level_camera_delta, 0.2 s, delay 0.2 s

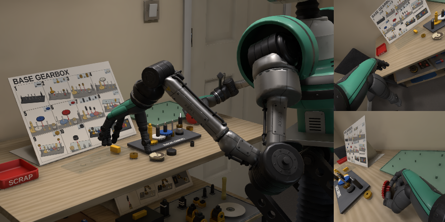R 101 556 1802, -34 60 -72, -91 0 42, 6, tips 18 31 106, 19 60 107, 6 44 68, -10 41 60, -21 41 54. L -94 406 1099, 0 100 0, 80 0 -59, 96, tips 15 12 123, 21 -106 124, 4 -106 125, -13 -107 122, -28 -104 102. Base. Camera 580, 0 28 96, 100 0 0

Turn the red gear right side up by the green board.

R500505500500500500498t500501499i500497499m500500499r500501499l500500500 L500500500 B500500500
